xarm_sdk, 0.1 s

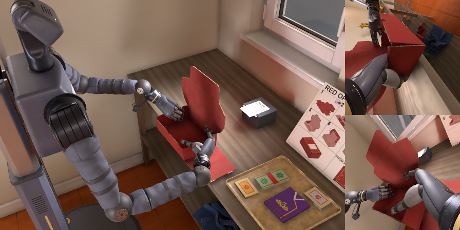R 533 -125 862, -6 99 -16, 99 7 11, 96, tips 15 -12 123, 24 106 124, 7 106 126, -10 40 66, -21 40 59. L 568 99 788, 68 3 -73, -3 100 1, 4, tips 15 -39 123, 20 -58 124, 4 -57 124, -13 -57 121, -28 -58 109. Base. Camera 24 -1022 1808, 32 71 -63, 89 -45 -5
right.set_servo_cartesian([532.7, -124.6, 861.9, 145.0, -79.0, 128.7])
right.set_gripper_position(850)
right.move_thumb(14.9, -12.1, 123.0)
right.move_index(23.6, 105.6, 124.2)
right.move_middle(6.5, 105.8, 125.7)
right.move_ring(-9.9, 39.8, 66.4)
right.move_little(-20.9, 39.5, 59.3)
left.set_servo_cartesian([567.5, 99.1, 787.6, 179.1, 43.0, -179.1])
left.set_gripper_position(33)
left.move_thumb(15.3, -38.8, 122.5)
left.move_index(19.9, -57.7, 123.7)
left.move_middle(3.8, -57.3, 124.1)
left.move_ring(-12.6, -56.7, 121.0)
left.move_little(-27.9, -58.4, 109.4)
base.move(0.0, 0.0, 0.0)

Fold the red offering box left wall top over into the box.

right.set_servo_cartesian([532.7, -124.7, 861.7, 145.0, -79.0, 128.7])
right.move_thumb(14.9, -12.5, 122.8)
right.move_index(23.6, 105.9, 124.7)
right.move_middle(6.6, 105.5, 125.6)
right.move_ring(-9.9, 39.7, 66.4)
right.move_little(-20.6, 39.6, 59.4)
left.set_servo_cartesian([568.1, 97.4, 783.1, 179.0, 43.5, -179.2])
left.set_gripper_position(0)
left.move_thumb(17.3, -60.3, 113.0)
left.move_index(19.9, -47.3, 119.6)
left.move_middle(4.0, -49.8, 121.3)
left.move_ring(-11.6, -51.0, 118.9)
left.move_little(-27.9, -59.0, 109.4)
